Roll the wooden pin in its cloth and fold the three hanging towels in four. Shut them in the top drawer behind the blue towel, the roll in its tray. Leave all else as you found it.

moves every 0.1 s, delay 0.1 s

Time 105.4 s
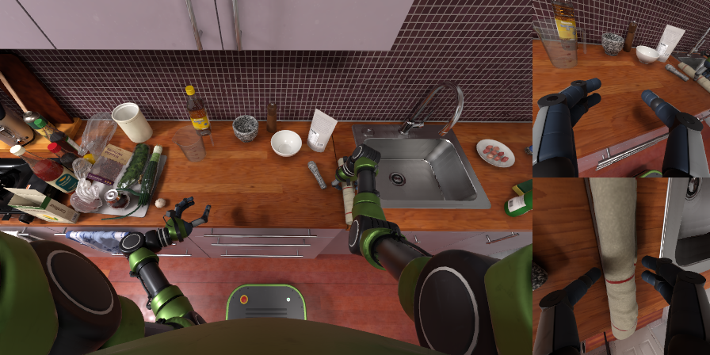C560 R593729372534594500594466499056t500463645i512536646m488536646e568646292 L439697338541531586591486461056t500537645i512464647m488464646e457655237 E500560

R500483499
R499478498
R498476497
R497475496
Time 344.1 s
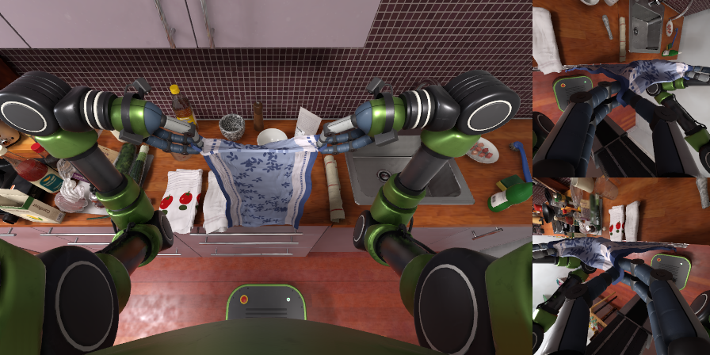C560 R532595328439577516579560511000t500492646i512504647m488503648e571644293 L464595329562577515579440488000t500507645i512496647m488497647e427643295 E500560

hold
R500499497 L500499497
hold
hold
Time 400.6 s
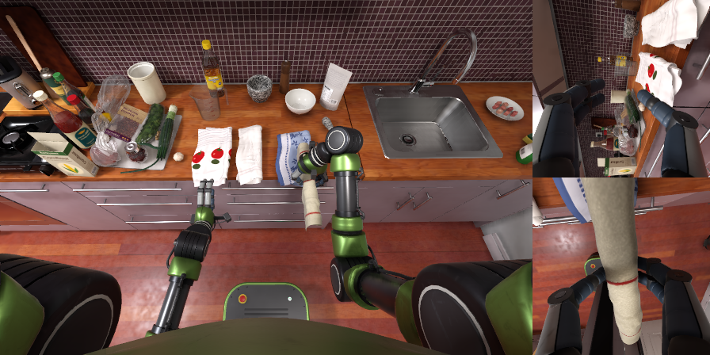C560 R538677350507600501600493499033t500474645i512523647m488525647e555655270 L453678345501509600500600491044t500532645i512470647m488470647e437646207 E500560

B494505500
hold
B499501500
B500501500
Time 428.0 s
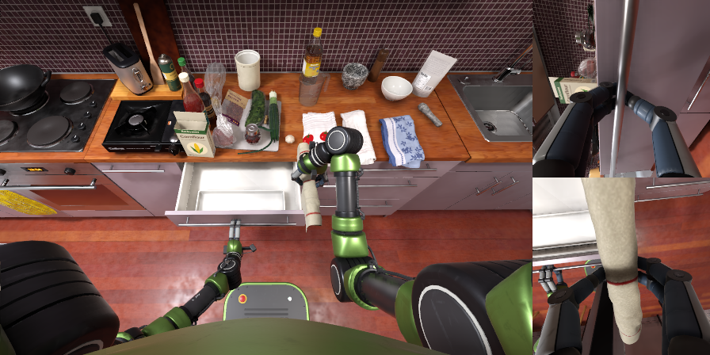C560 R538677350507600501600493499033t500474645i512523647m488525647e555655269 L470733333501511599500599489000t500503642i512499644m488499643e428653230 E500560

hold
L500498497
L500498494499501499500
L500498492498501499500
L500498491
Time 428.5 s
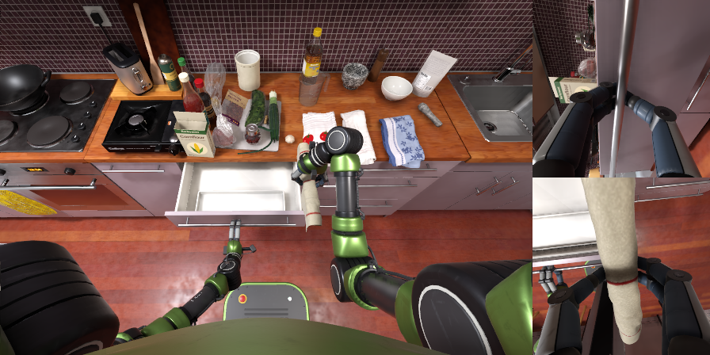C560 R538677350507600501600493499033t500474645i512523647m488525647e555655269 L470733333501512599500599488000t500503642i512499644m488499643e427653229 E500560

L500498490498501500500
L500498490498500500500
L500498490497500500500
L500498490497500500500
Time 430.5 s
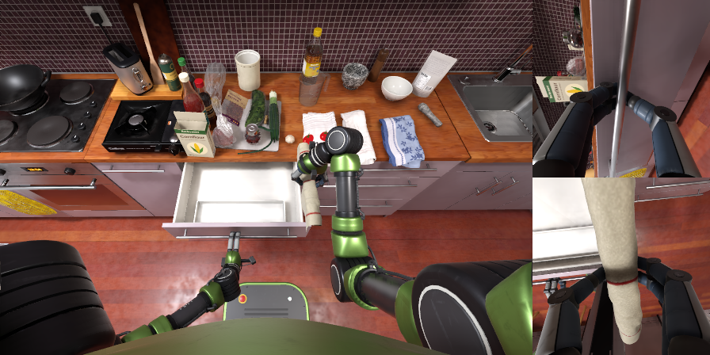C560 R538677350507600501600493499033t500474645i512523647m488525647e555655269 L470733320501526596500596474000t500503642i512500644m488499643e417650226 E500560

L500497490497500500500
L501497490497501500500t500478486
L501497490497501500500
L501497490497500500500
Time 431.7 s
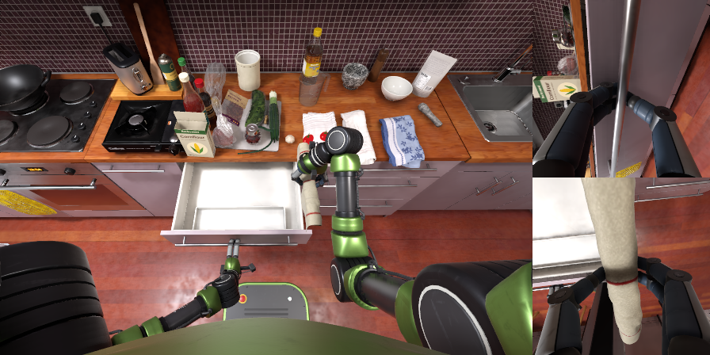C560 R538677350507600501600493499033t500474645i512523647m488525647e555655269 L470734312501536593499593464000t500503642i512500644m488500643e411647228 E500560

L501497490
L501497490497500500500
L501497490497501500500
L501497491497501499500
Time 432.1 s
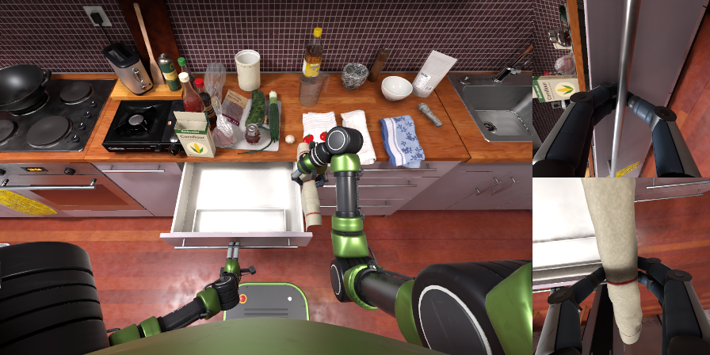C560 R538677350507600501600493499033t500474645i512523647m488525647e555655269 L470734310501538592499592462000t500503642i512500644m488500643e409647228 E500560

L501497490497500499500m500514492
L501497490497500500500
L501497490497500500500
L501497491497500500500
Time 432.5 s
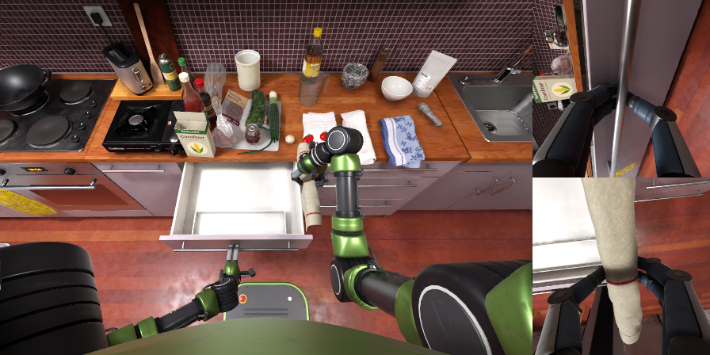C560 R539677350507600501600493499033t500474645i512523647m488525647e555655269 L470734308502542591500591458000t500503642i512500644m488500643e407646229 E500560

L501497491
L501497490
L501497490
L501497490
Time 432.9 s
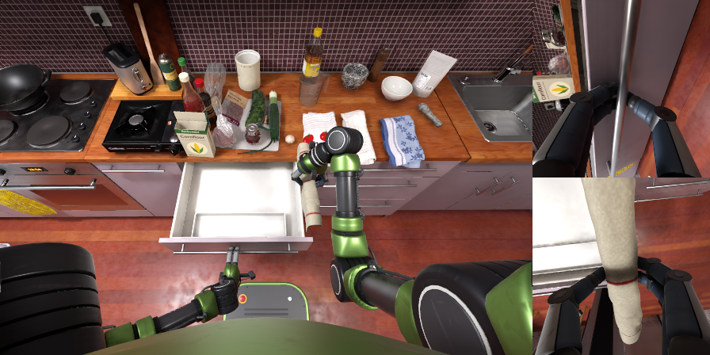C560 R539677350507600501600493499033t500474645i512523647m488525647e555655269 L470734305502543590500590457000t500503642i512500644m488500643e406646230 E500560

L501497490
L501497490
L501497490t500479486i500514492
L501497490i500513492m500513492
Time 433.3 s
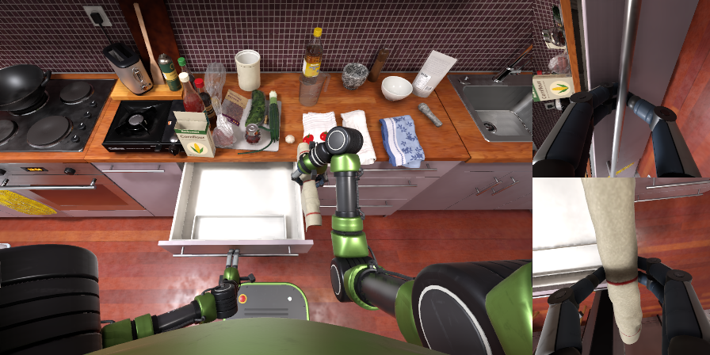C560 R539677350507600501600493499033t500474645i512523647m488525647e555655269 L470734303502543590500590457000t500503642i512500644m488500643e403645233 E500560

L502497491t500480486
L502497491m500512492
L502497490i500512492
L501497490t500481486
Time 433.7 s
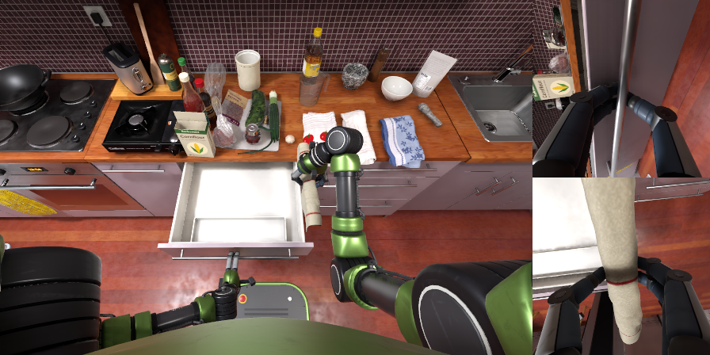C560 R539677350507600501600493499033t500474645i512523647m488525647e555655269 L470734300502543590500590457000t500503642i512500643m488500643e402645237 E500560

L501497490i500511492m500511493
L502497490i500511493
L502497490t500482487i500510493
L502497490m500510494
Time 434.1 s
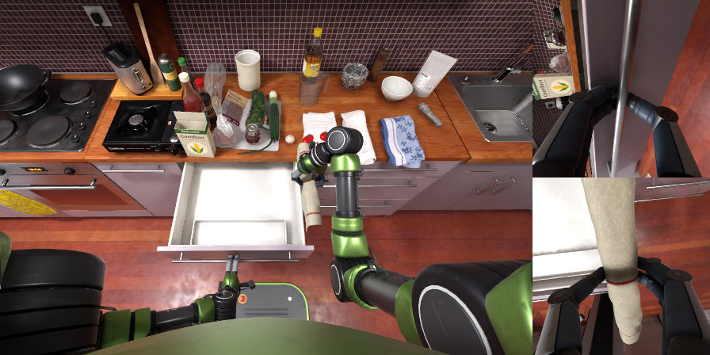C560 R539677350507600501600493499033t500474645i512523647m488525647e555655269 L470734298502543590500590457000t500504641i512500643m488500642e400645241 E500560

L502497491i500510494
L502497490t500483488i500509494m500509494
L502497490
L502497490m500508494
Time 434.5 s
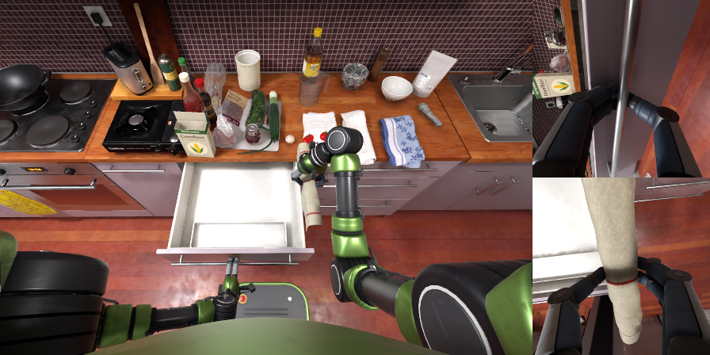C560 R539677350507600501600493499033t500474645i512523647m488525647e555655269 L471734295502543590500590457000t500504641i512500642m488500642e399645246 E500560

L502497490t500484488i500508495
L501499499500500500500m500508495
L501498500m500508495
Lt500485489i500508495
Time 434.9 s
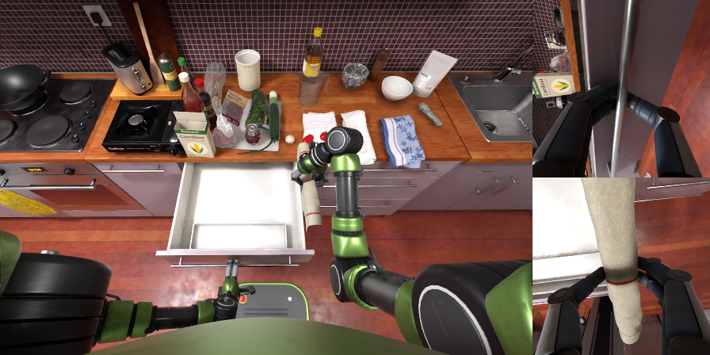C560 R539677349507600501600493499033t500474645i512523647m488525647e555655269 L470734294502543590500590457000t500503639i512499642m488499642e399645248 E500560

Lm500507495
Lt500486489i500507495
Lm500507496
Li500507496
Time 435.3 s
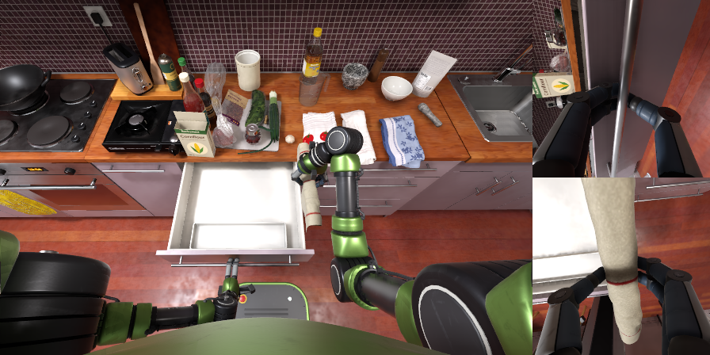C560 R539677350507600501600493499033t500474645i512523647m488525647e555655269 L470734295502543590499590457000t500504639i512500641m488499641e399645247 E500560

hold
Lt500487490
hold
Lt500486490
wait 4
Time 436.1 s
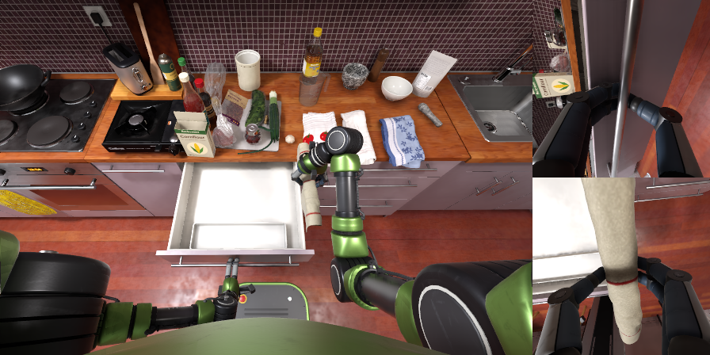C560 R539677350507600501600493499033t500474645i512523647m488525647e555655269 L470734295502543590500590457000t500504638i512500641m488500641e399645247 E500560

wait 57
L502496497
L502495497499500500500t500491494i500501499m500501499
Lt500509502i500486505m500486505
Lt500525505i500472507m500471507
Lt500528505i500472506m500471506
L500499497t500520504i500480503
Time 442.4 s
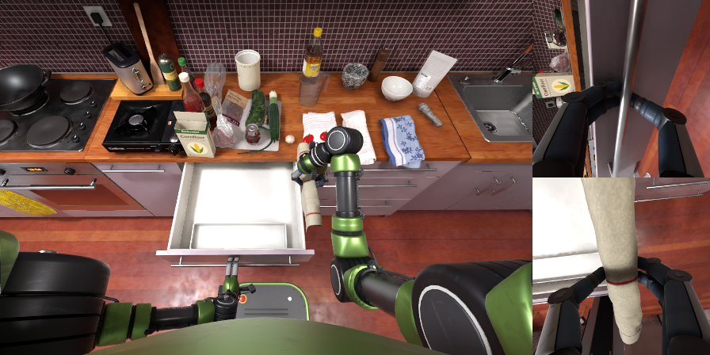C560 R539677350507600501600493499033t500474645i512523647m488525647e555655269 L471733295502544590500590456009t500514641i512488645m488488645e399644247 E500560

L499500497t500507501i500487501m500487501
L499499495t500499501i500493500
L499496491i500497500m500497500
R500499499 L500493488t500497501i500501500m500501500
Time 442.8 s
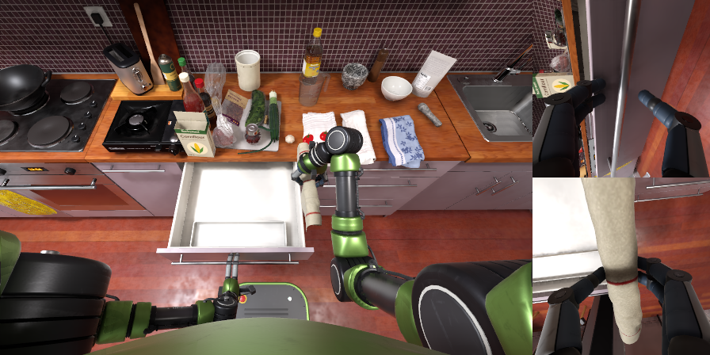C560 R538677350507600501600493499033t500474645i512523647m488525647e555655270 L471732294502544590500590456046t500532644i512469647m488469647e398644249 E500560

L500489485i500503500m500503500
R499499498 L500484486t500498500i500504499m500504499
R499500499500499498500 L499473490m500503500
R498501500500498497500 L498462494m500502500
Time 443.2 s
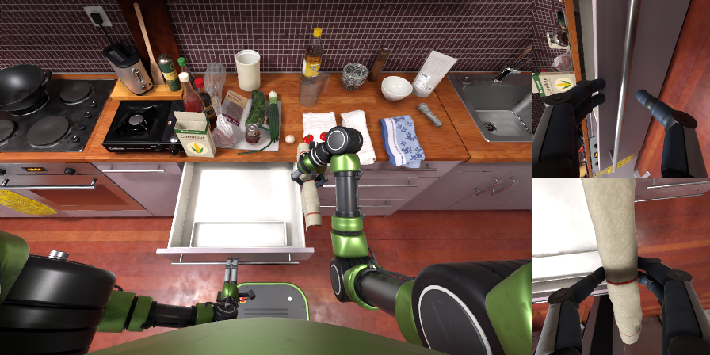C560 R538677350507600501600493499033t500474645i512523647m488525647e555655270 L471729290502544590500590456041t500529645i512471647m488471647e397643257 E500560

R498501501499498496500 L498454497t500499500i500501500
R498502501499498496500 L497451500i500501500m500501500
R498503502499497496500 L497451506t500498500i500502500
R497504502500496496500 L496454514i500501500
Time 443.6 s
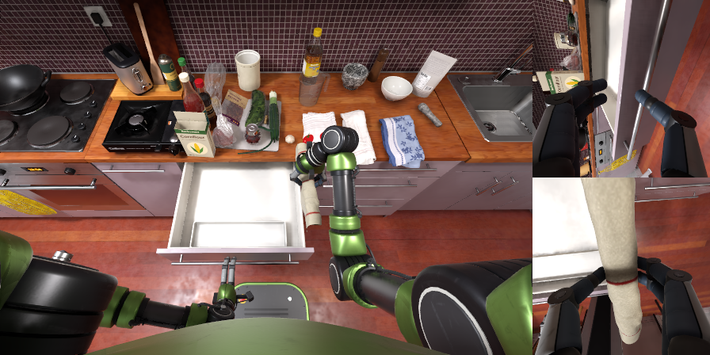C560 R538678350511599501599489501033t500474645i512523647m488525647e554654271 L470716288502544590500590456038t500528645i512473646m488473647e392640260 E500560

R496505503500495496500 L495463523
R495506502501494496500 L494473531
R495507503501493497500 L494480535
R495507503501493497500 L493482538
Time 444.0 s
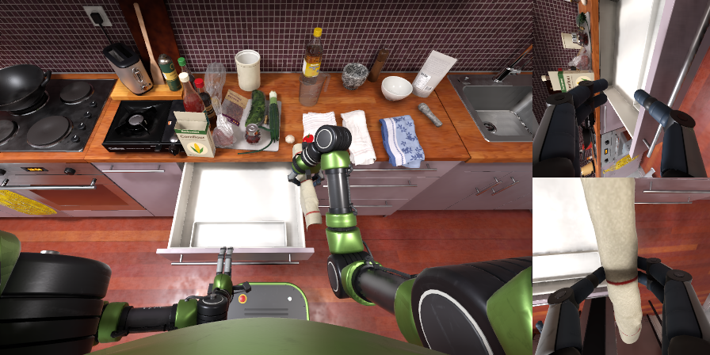C560 R537680351516599501599484506033t500474645i512523647m488525647e553654272 L469703295502545589500589455036t500527645i512474646m488473647e386636244 E500560

R495508503501493497500 L493483540
R495509504501493496500 L492482543
R494509504501492496500 L491481548
R493510505501491495500 L490479553
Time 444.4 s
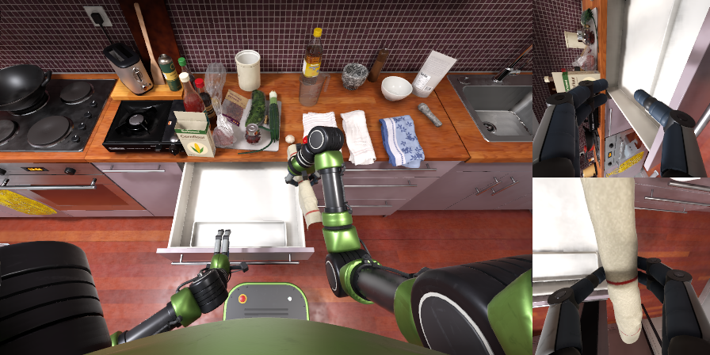C560 R535683353520598503597480514033t500474645i512523647m488525647e552654274 L466697309502545590500590455036t500527645i512474646m488473647e399637215 E500560

R492510504501490495500 L489478555
R490511504501489495500 L487478554500499501500
R485512505501487496500 L483480549
R480515505502485496500 L478482542
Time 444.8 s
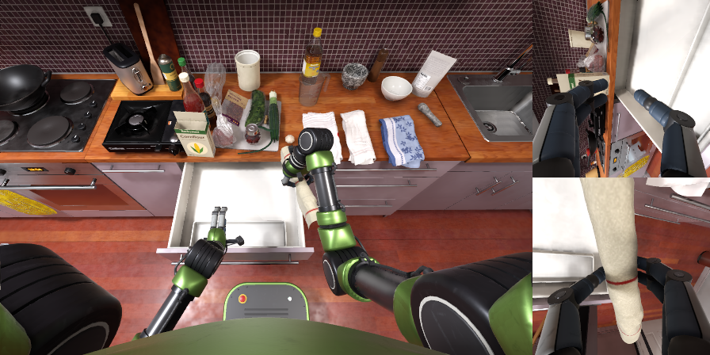C560 R532687355525597507593474525033t500474645i512523647m488525647e550653275 L463690327502544590500590456036t500527645i512474646m488473647e423644208 E500560

R473517504502482497500 L473485535
R468518503503480497500 L469487529
R465518502503479497500 L468488526
R464518502502479497500 L467488525
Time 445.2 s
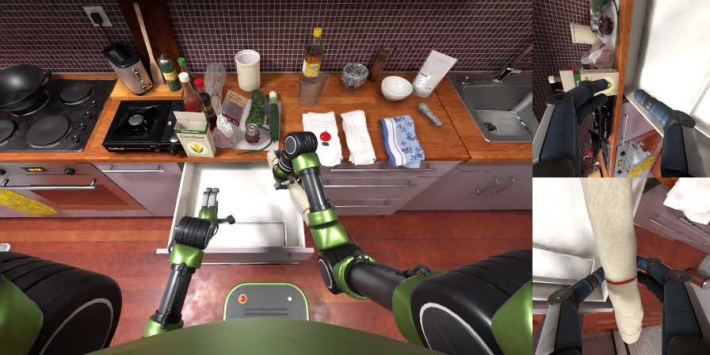C560 R524692357527595514586470542033t500474645i512523647m488525647e548653276 L455685340501545589500589455036t500527645i512474646m488473647e438649213 E500560

R464519503502479497500 L467489525
R464519503502479498500 L467489525
R465519502502479498500 L467489525
R465518500502479498500 L468490523
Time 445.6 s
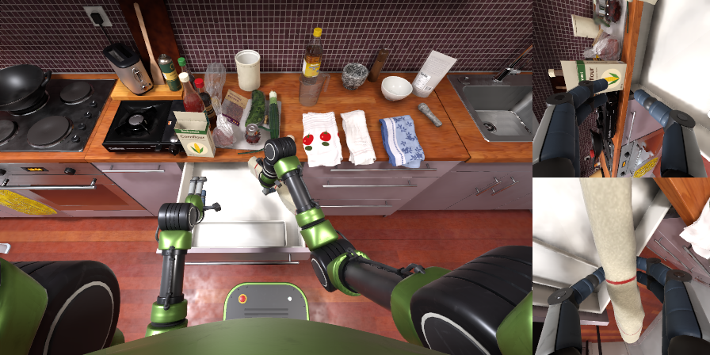C560 R512699359526594523572466561033t500474645i512523647m488525647e543651278 L444681349501545589500589455036t500527645i512474646m488473647e446652222 E500560

R465518497501478499500 L470492518
R466517494499478500500 L471494514501500500500
R466516492498479501500 L473495510
R466516490497479501500 L474497508
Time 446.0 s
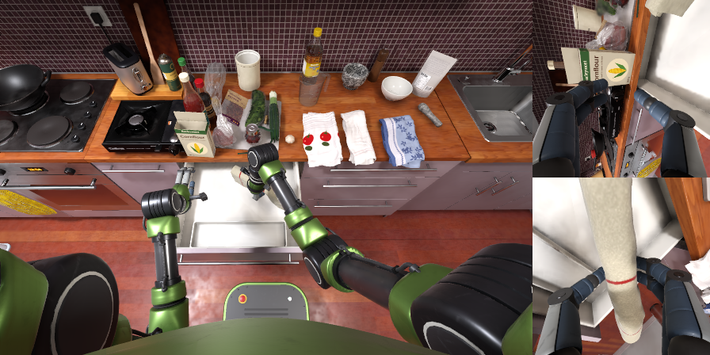C560 R500706359521593529554464576033t500474645i512523647m488525647e539650280 L434679357501544590500590456036t500527645i512474646m488473647e449655231 E500560

R466516489496479502500 L474497507501500500500
R467516489496479502500 L474498507502500501500
R467517488496479502500 L474498507
R467516488496478502500 L475498507
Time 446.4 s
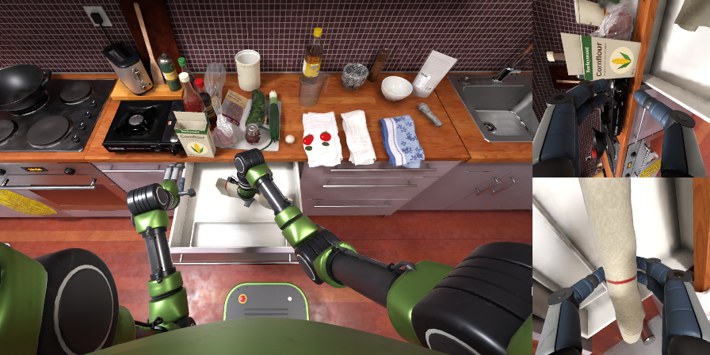C560 R487712355512595530531468590033t500474645i512523647m488525647e533647283 L423678360502543590500590457036t500527645i512474646m488473647e450656238 E500560

R467517488496478502500 L474498506501499500500
R469515490497480502500 L476498506
R474512491497484501500 L480498504501500500500
R482508493498488501500 L487498503
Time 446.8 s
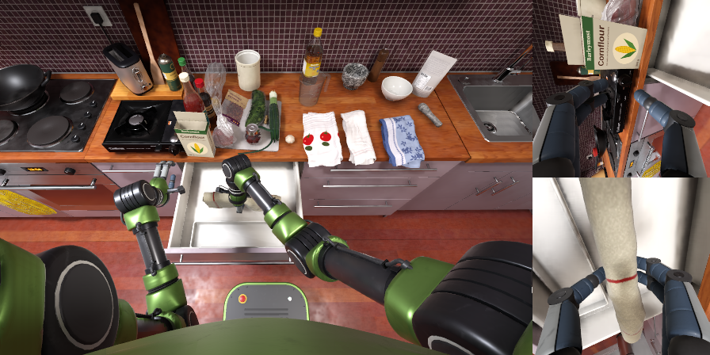C560 R477718352504596528511472595033t500474645i512523647m488525647e528645286 L416678362501542591500591458036t500527645i512474646m488473647e449656242 E500560

L493499501
R497501497
hold
hold
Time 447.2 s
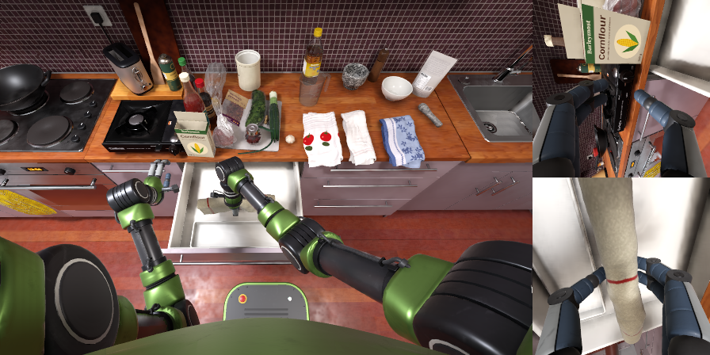C560 R472720351500597526501474597033t500474645i512523647m488525647e525643287 L412677363502541591500591459036t500527645i512474646m488473647e449657244 E500560

hold
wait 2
L502498499
R502499500
hold
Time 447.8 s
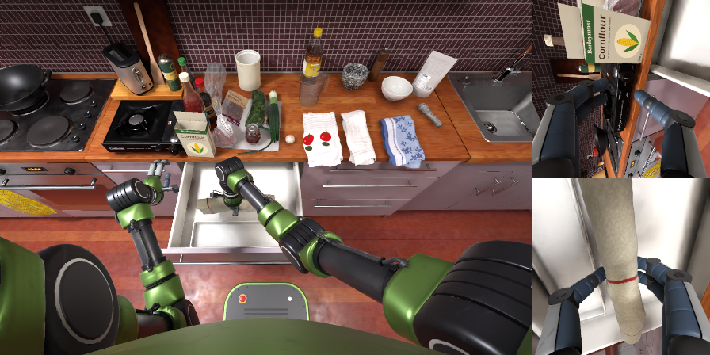C560 R472720351500597526501474597033t500474645i512523647m488525647e525643287 L412677364501541591500591459036t500527645i512474646m488473647e448657244 E500560

hold
hold
hold
R501503499e499504501 L501504499e500505500
R501511499e499512501 L501511499e500513500
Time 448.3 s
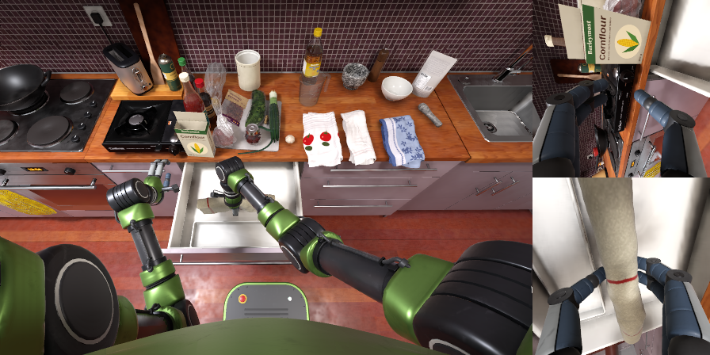C560 R472720351500597526501474597033t500474645i512523647m488525647e525643288 L412677364501541591500591459036t500527645i512474646m488473647e448657244 E500560

R501520499e499520501 L501521499e500521500
R501527499e499524501 L501527499e500525500
R501529499e499525502 L501529499e500526499
R501526499e499525501 L501526499e500526500
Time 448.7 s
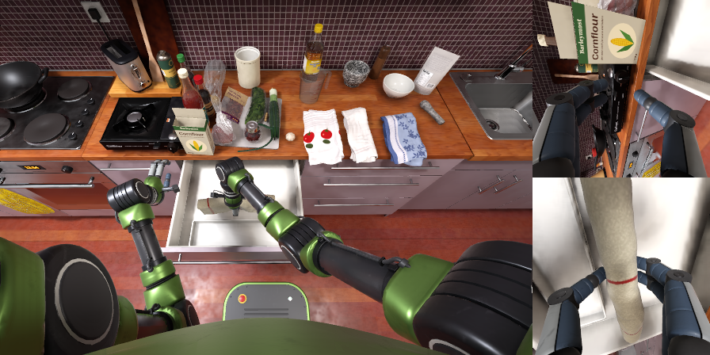C560 R472721351500597526501474597033t500474645i512523647m488525647e525643288 L412678364501541591500591459036t500527645i512474646m488473647e448657244 E500560

R501518498e500524500 L501519498e499524501
Re500516500 Le499516501
hold
hold
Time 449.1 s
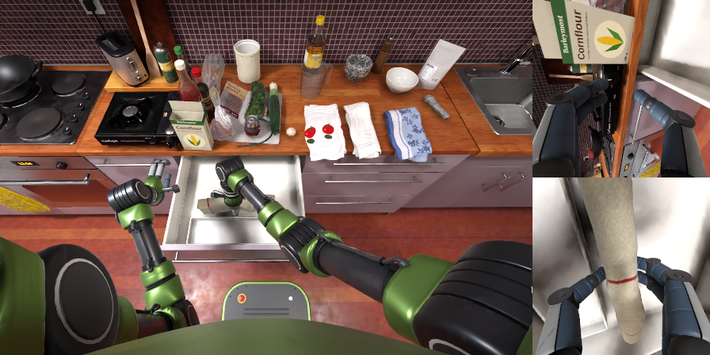C560 R472720351500597526501474597033t500474645i512523647m488525647e525643287 L412678363501541591500591459036t500527645i512474646m488473647e449657244 E500560

hold
hold
R500501497
R500503494500501500500
R501506489500502500500
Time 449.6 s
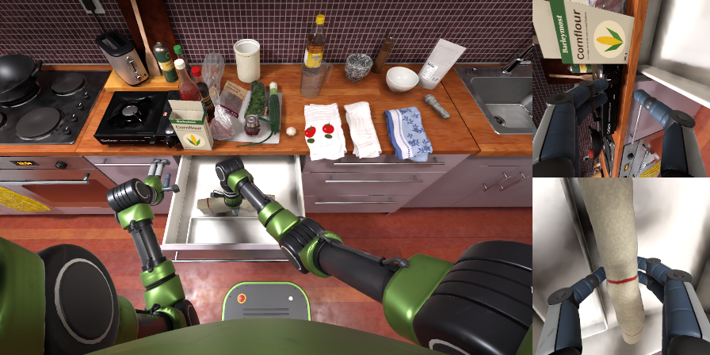C560 R472720351500597526501474597033t500474645i512523647m488525647e525643287 L412677363501541591500591459036t500527645i512474646m488473647e448657244 E500560

R501507486500502500500
R501508483500502500500
R501508482500502500500
R501507481499502500500
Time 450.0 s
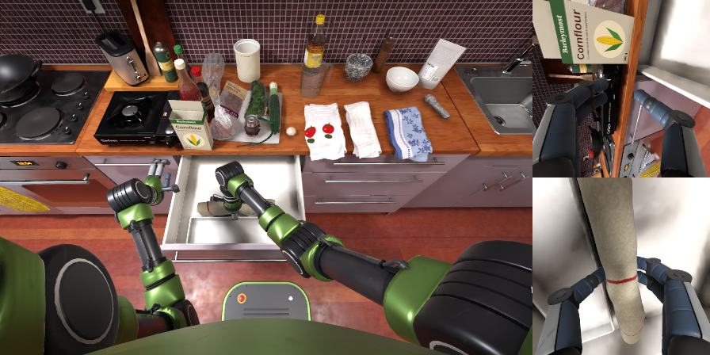C560 R472723347501597526503474597033t500474645i512523647m488525647e526644285 L412677363501541591500591459036t500527645i512474646m488473647e448657244 E500560

R501506481
R501505481
R501505481499500500500
R501505481
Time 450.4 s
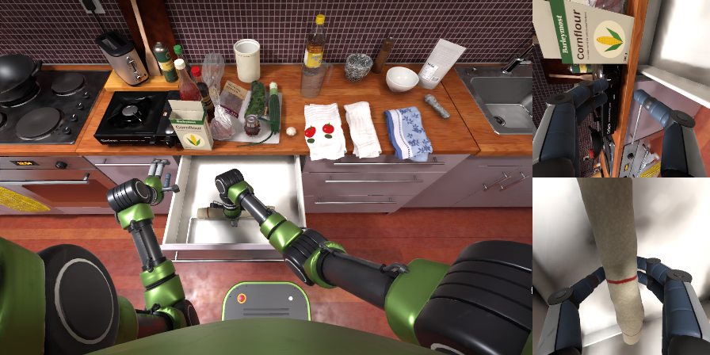C560 R472725341502597525505475597033t500474645i512523647m488525647e527647281 L412677363501541591500591459036t500527645i512474646m488473647e448657244 E500560

R501506481498500501500
R501507481
R501508482
R501509483498500500500
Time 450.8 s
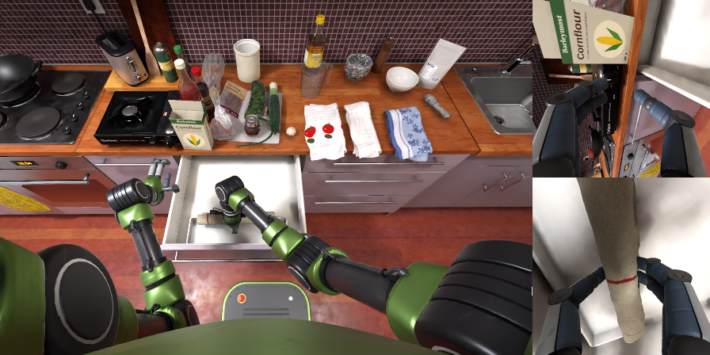C560 R472728335501597523505477597033t500474645i512523647m488525647e529648277 L412677364501541591500591459036t500527645i512474646m488473647e448657244 E500560

R501510484
R501509487498500500500
R501508490
hold
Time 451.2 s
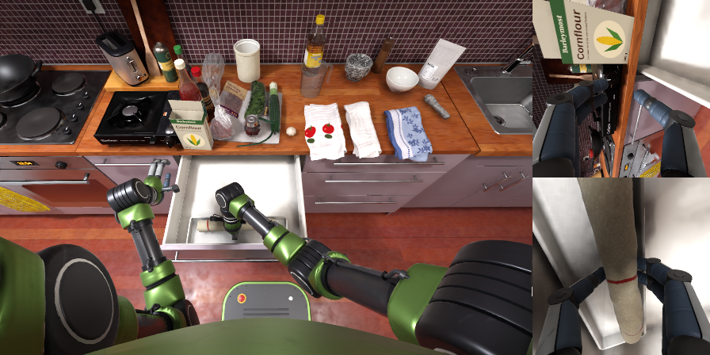C560 R472731330501598521505478598033t500474645i512523647m488525647e530649275 L412677364501541591500591459036t500527645i512474646m488473647e448657244 E500560

hold
hold
hold
R500500499499500500500
R500501499498500500500
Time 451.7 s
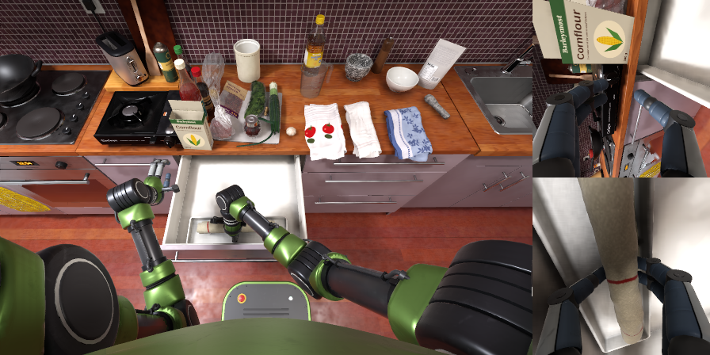C560 R472733328501598521505479598033t500474645i512523647m488525647e530650275 L412677364501541591500591459036t500527645i512474646m488473647e448657244 E500560

R500503499497500500500
R501504499497500500500
R501504499497500501500
R501504499497500501500
